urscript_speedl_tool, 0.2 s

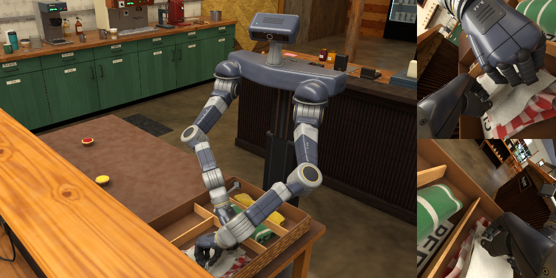R 87 912 1018, -10 99 -10, 67 -1 -74, 0, tips 15 41 123, 19 56 125, 3 55 125, -13 52 123, -28 52 109. L 7 914 936, -11 99 -8, 68 2 -74, 0, tips 15 -40 124, 17 -55 126, 4 -53 126, -13 -47 122, -27 -49 109. Base. Camera 964, 0 44 90, 100 0 0

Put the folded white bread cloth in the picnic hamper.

speedl(in_tool([0.002, -0.046, 0.035, 0.00, 0.00, 0.00]), a=5) # right
rq_move(255) # right
set_thumb([0.000, 0.000, 0.000]) # right
set_index([0.000, 0.000, 0.000]) # right
set_middle([0.000, 0.000, 0.000]) # right
set_ring([0.000, 0.000, 0.000]) # right
set_little([0.000, 0.000, 0.000]) # right
speedl(in_tool([0.003, -0.042, 0.039, 0.00, 0.00, 0.00]), a=5) # left
rq_move(255) # left
set_thumb([0.000, 0.000, 0.000]) # left
set_index([0.000, 0.000, 0.000]) # left
set_middle([0.000, 0.000, 0.000]) # left
set_ring([0.000, 0.000, 0.000]) # left
set_little([0.000, 0.000, 0.000]) # left
set_base([0.000, 0.000, 0.00])
